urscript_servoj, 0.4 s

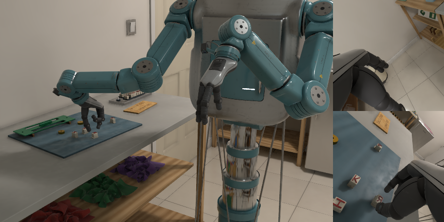R joints 55 -3 82 77 -84 -105 118, 280 -502 903, 0 -1 -100, -97 25 -1, 15, tips 15 26 124, 16 67 125, 7 43 74. L joints 47 6 -41 113 10 -115 44, 469 56 1106, 0 0 -100, -100 0 0, 96, tips 15 12 123, 21 -106 124, 4 -106 125. Torso joints 416. Base. Camera 1332 414 1406, -83 -47 -31, -49 87 0
servoj([0.9609, -0.0489, 1.4311, 1.3489, -1.4589, -1.8370, 2.0636]) # right
rq_move(216) # right
set_thumb([0.015, 0.026, 0.124]) # right
set_index([0.016, 0.067, 0.125]) # right
set_middle([0.007, 0.043, 0.074]) # right
servoj([0.8225, 0.1025, -0.7120, 1.9794, 0.1716, -1.9996, 0.7762]) # left
rq_move(0) # left
set_thumb([0.015, 0.012, 0.123]) # left
set_index([0.021, -0.106, 0.124]) # left
set_middle([0.004, -0.106, 0.125]) # left
set_torso([0.416])
set_base([0.000, 0.000, 0.0000])

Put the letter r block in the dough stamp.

servoj([0.9538, -0.0460, 1.4367, 1.3379, -1.4509, -1.8285, 2.0721]) # right
rq_move(218) # right
set_thumb([0.015, 0.028, 0.124]) # right
set_index([0.016, 0.065, 0.125]) # right
